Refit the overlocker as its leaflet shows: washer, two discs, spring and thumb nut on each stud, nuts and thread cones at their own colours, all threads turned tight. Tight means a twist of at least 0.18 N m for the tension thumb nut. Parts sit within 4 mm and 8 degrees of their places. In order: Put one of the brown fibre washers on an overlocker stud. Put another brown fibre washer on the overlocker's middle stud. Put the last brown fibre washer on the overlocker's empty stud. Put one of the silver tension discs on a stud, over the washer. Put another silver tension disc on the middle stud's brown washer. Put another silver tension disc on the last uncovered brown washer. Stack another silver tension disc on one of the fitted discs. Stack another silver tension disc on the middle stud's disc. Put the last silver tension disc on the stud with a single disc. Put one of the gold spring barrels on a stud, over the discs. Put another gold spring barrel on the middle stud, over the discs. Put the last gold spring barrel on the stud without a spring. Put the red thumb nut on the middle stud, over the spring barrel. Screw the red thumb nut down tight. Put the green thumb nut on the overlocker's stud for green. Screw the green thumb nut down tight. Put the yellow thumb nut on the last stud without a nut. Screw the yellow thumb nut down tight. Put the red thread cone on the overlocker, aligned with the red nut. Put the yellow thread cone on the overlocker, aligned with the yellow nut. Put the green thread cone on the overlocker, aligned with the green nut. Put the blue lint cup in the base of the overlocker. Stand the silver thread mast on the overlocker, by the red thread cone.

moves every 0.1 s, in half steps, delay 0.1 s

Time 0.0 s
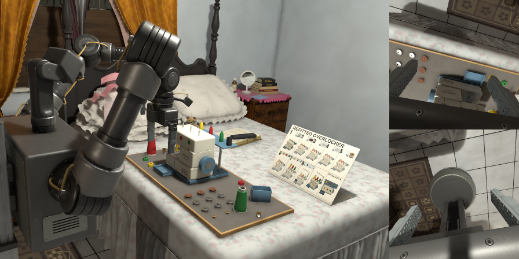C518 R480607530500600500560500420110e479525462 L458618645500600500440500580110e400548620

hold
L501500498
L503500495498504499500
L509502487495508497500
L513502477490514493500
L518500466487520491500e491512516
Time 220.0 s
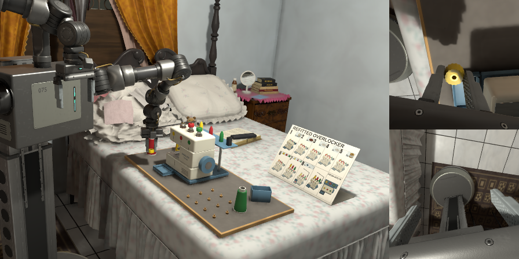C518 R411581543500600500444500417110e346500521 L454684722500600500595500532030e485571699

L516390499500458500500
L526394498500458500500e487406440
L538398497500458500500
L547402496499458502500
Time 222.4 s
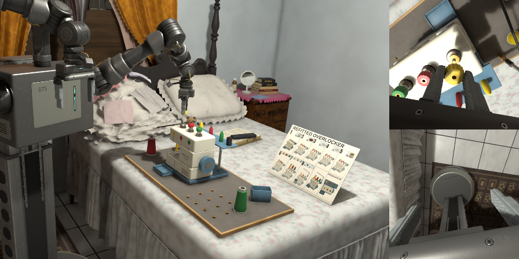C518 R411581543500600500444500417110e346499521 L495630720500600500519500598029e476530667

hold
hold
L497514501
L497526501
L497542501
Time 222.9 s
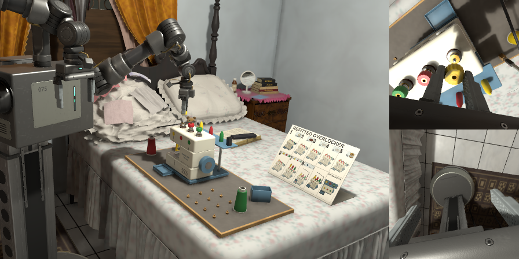C518 R411581543500600500444500417110e346499521 L494632720500600500519500598029e477532668

L500550500
L499546502
L500534500501498498500
L498518499
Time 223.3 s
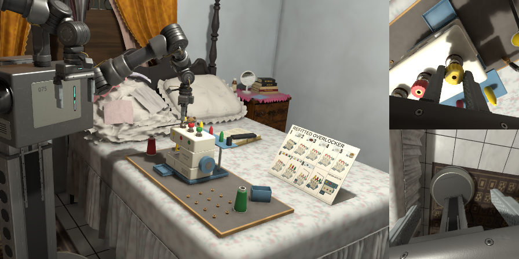C518 R411581543500600500444500417110e346499521 L494640720500600500519500598029e480536669

hold
hold
hold
L500504500500548500500
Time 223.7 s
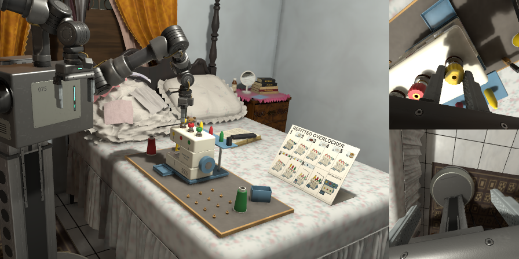C518 R411581543500600500444500417110e346499521 L494641720501600500518500598029e480537669

L500506500500596500500
L500506500500622500500
L500506500500622500500
L500506500500624500500
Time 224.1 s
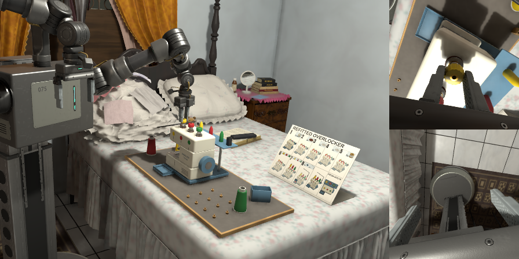C518 R411581543500600500444500417110e346499521 L494641720500600500572500569029e482540668

L500506500500624500500
L499506502500624500500
L499506502501626498500
L499506502501626498500
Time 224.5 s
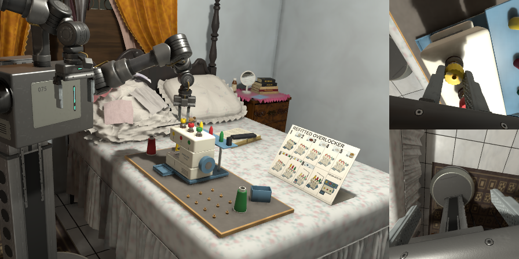C518 R411581543500600500444500417110e346499521 L494641720500600500598500480029e486546665

L500506500500624500500
L500506500500624500500e506516495
L500506500498624499500
L500506500498624499500e503508499
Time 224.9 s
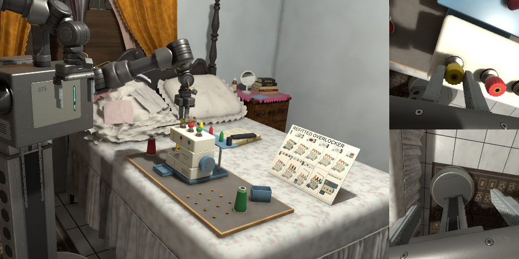C518 R411581543500600500444500417110e346499521 L494641720500600500549500413029e487550663

L500506500498624499500e500498500
L500506500498624499500
L500506500498624499500e499496502
L500506500500626500500e496492502
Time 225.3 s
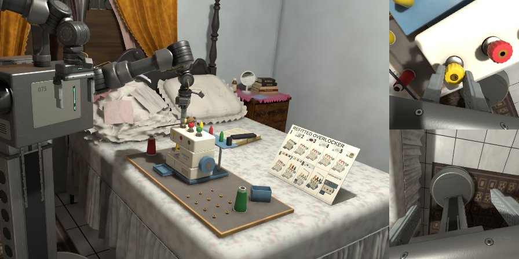C518 R411581543500600500444500417110e346499521 L494641720500600500477500403029e488551663

L500506500500626500500
L500506500500624500500e498496503
L500506500500624500500
L500506500500626500500e501504498
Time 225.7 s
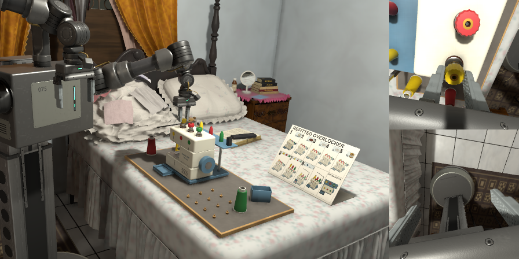C518 R411581543500600500444500417110e346499521 L494641720500600501407500463029e488551663

L500506500500624500500e499498502
L500506500500624500500e496490502
L500506500500624500500
L500506500500624500500
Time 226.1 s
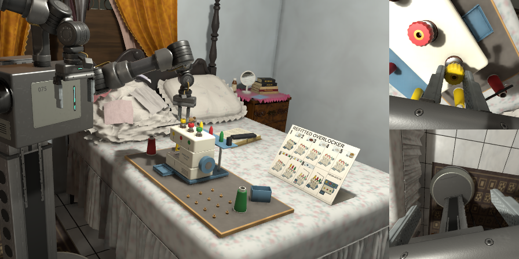C518 R411581543500600500444500417110e346499521 L494641720500600501407500536029e488551663

L500506500500618500500e500500500
L500506500500578500500
L500506500500532500500e495486504
hold
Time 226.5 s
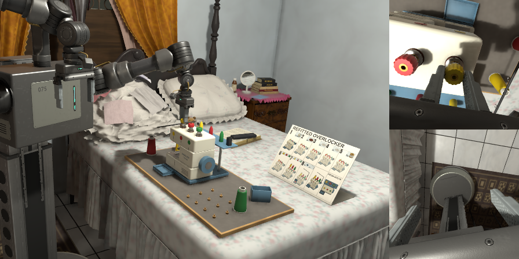C518 R411581543500600500444500417110e346499521 L494641720500600501448500585029e488551662

hold
hold
L500506500500500500512
hold
hold
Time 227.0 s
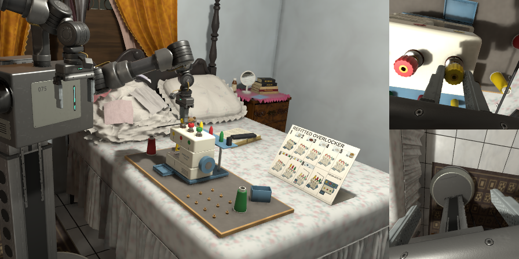C518 R411581543500600500444500417110e346499521 L494642720500600501449500586033e488551663

hold
L498500499500474500500
L498500499500428500500
L500502500500390500500
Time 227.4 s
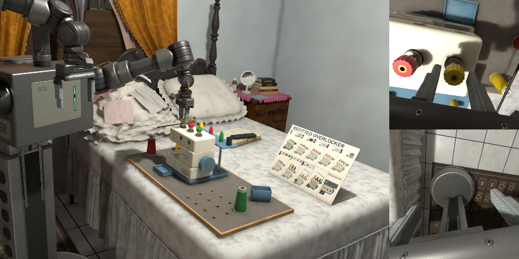C518 R411581543500600500444500417110e346499521 L494642720500600501439500579041e487550663

L500502500500376500500e486470510
L499502502500372500500
L498502499500372500500
L498502499500372500500
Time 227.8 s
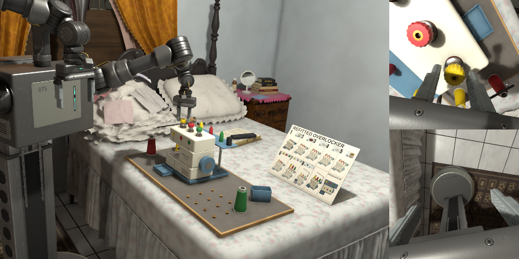C518 R411581543500600500444500417110e346499521 L494642720500600501400500506041e485545665

L498502499500372500500e484468513
L500502500500372500500
L500502500500372500500
L500502500500372500500
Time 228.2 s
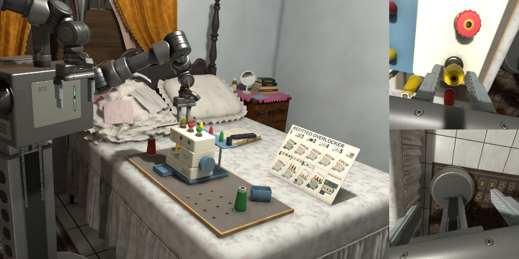C518 R411581543500600500444500417110e346499521 L494642720499600500433500426041e483540668

L500502500500372500500e483470515
L500502500500374500500
L498500499500374500500
L500500500502372501500e480474515
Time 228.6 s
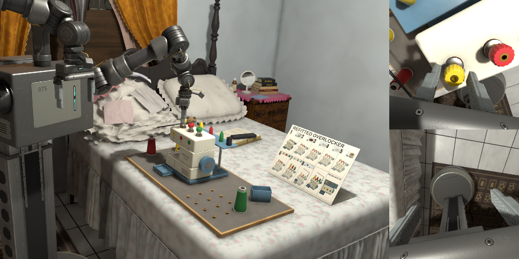C518 R411581543500600500444500417110e346499521 L494642720500600500504500400041e480537670

L501502498502372501500
L500502500500374500500
L498502499500374500500
L500502500500372500500e478476521
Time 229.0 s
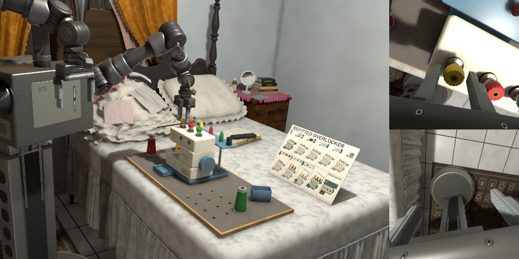C518 R411581543500600500444500417110e346499521 L494642720500600500580500440041e477532674

L500502500500372500500
L500502500500372500500
L500502500499372502500
L500502500499374502500e479480524
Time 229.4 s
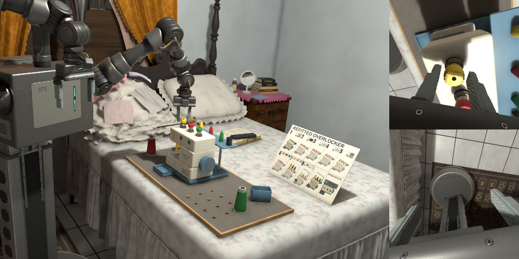C518 R411581543500600500444500417110e346499521 L494642720500600500594500535041e472528679

L500502500500374500500
L498502499500374500500
L500502500500374500500e480482522
L500500500500398500481
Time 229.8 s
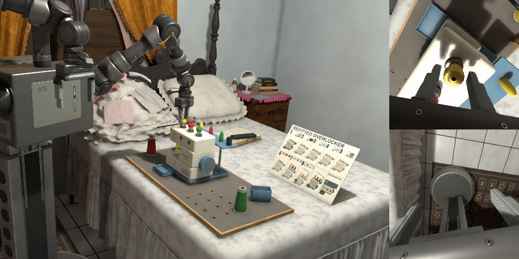C518 R411581543500600500444500417110e346499521 L494642720501600500533500595041e469525684

L500500500500446500500
hold
hold
hold
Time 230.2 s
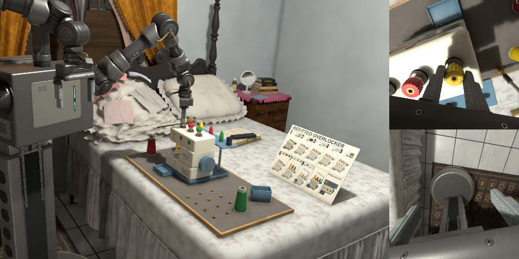C518 R411581543500600500444500417110e346499521 L494642720501600500498500600029e468524686

hold
L500502500500526500500
L500502500500572500500
L500502500502608501500
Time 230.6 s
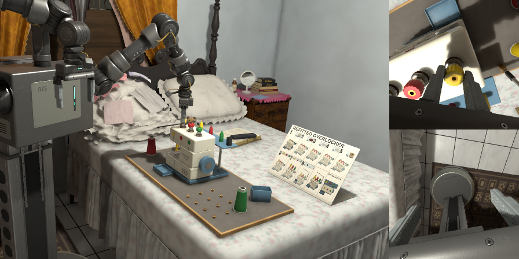C518 R411581543500600500444500417110e346499521 L494642720501600500519500598029e469525684

L500502500502624501500e514510476
L500502500500626500500
L500502500500626500500
L500502500500626500500
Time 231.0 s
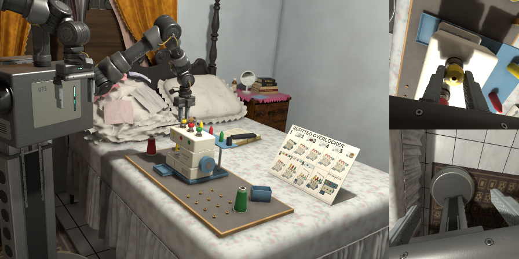C518 R411581543500600500444500417110e346499521 L494642720500600499582500558029e471527681

L500502500501624498500
L500504500501626498500e515512479
L500504500500624500500
L498504499500626500500
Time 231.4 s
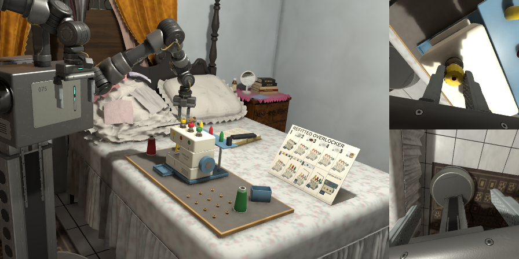C518 R411581543500600500444500417110e346499521 L494642720500600500597500475029e475530676

L498504499500626500500
L498504499498626499500e512516482
L498504499498626499500
L498504499498626499500
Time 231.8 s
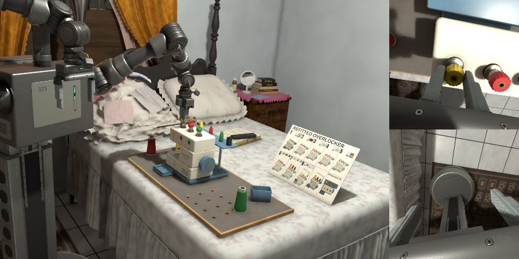C518 R411581543500600500444500417110e346499521 L494642720499600500533500405029e479535671

L498504499498626499500e512516486
L498504499498624499500
L497504501500624500500
L499504502500626500500
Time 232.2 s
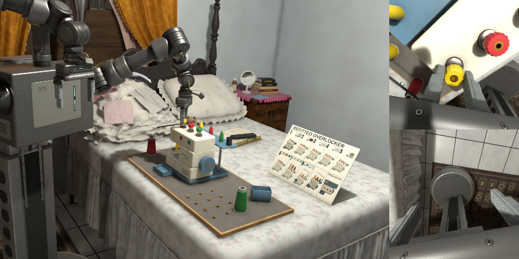C518 R411581543500600500444500417110e346499521 L494642720500600500448500414029e482540667

L499504502500626500500e510518490
L499504502500626500500
L499504502500626500500
L499504502500626500500
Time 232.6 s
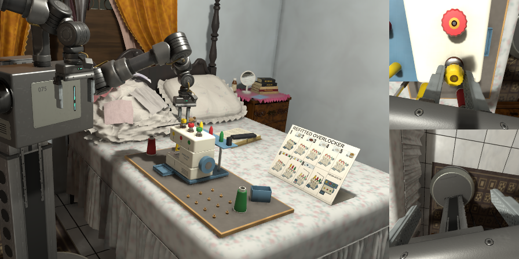C518 R411581543500600500444500417110e346499521 L494642720500600500401500485029e485545665

L499504502500624500500
L499504502500624500500e507516493
L499504502500626500500
L499504502500600500500
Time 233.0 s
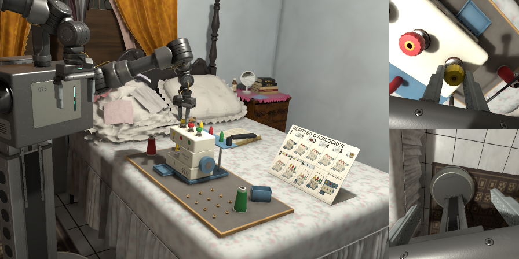C518 R411581543500600500444500417110e346499521 L494642720500600500418500557029e487548663

L500504500500554500500
hold
hold
hold
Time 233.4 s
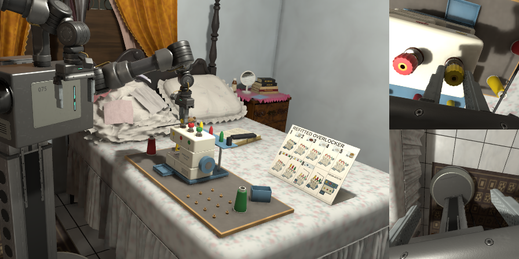C518 R411581543500600500444500417110e346499521 L494642720500600500442500582029e488551663

L499504502500500500512
hold
hold
L500502500
L500500500500490500500
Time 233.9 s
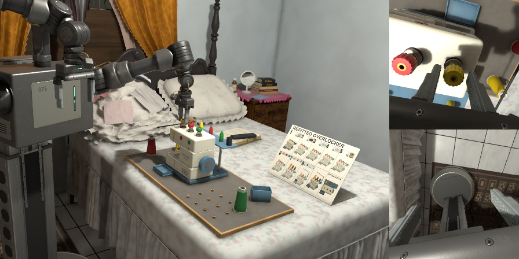C518 R411581543500600500444500417110e346499521 L494642720500600500442500582041e488551663

L500500500500450500500
L500502500500406500500
L500502500500382500500e487470508
L500502500500376500500
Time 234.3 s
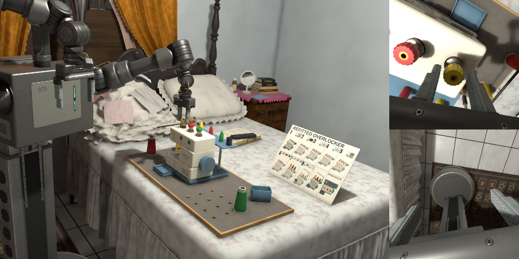C518 R411581543500600500444500417110e346499521 L494642720500600500419500559041e487550663

L498500499500374500500
L498502499500374500500
L500502500500374500500e485470511
L500502500500374500500
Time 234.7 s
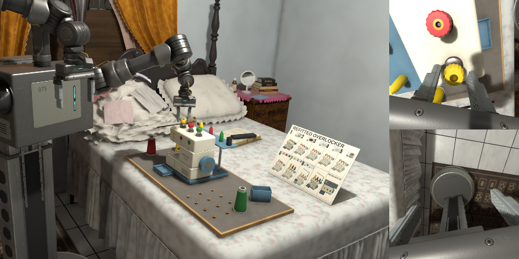C518 R411581543500600500444500417110e346499521 L494642720500600500406500466041e484543666

L500502500500376500500
L500502500500374500500e484470513
L501502498500376500500
L500500500500374500500
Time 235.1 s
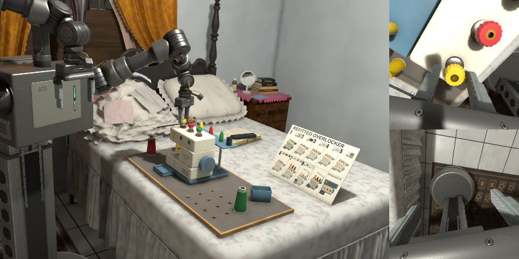C518 R411581543500600500444500417110e346499521 L494642720500600500456500410041e482540668

L498500499500374500500
L498500499500374500500e480472515
L500502500500374500500
L500502500499374502500
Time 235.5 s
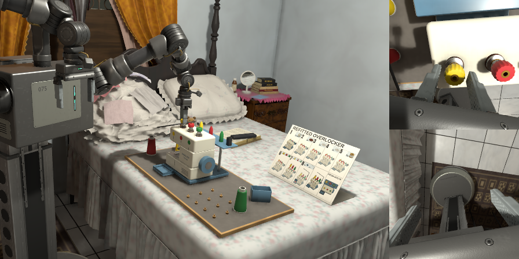C518 R411581543500600500444500417110e346499521 L494642720500600500550499413041e478534673

L500502500499374502500e480476518
L500502500502374501500
L500502500502374501500
L501500498500376500500e478476521
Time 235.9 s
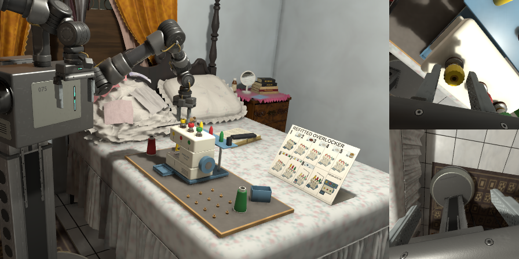C518 R411581543500600500444500417110e346499521 L494642720500600500599500483041e475530676

L500500500500374500500
L500502500500374500500
L500502500500376500500
L500502500500374500500e477480526
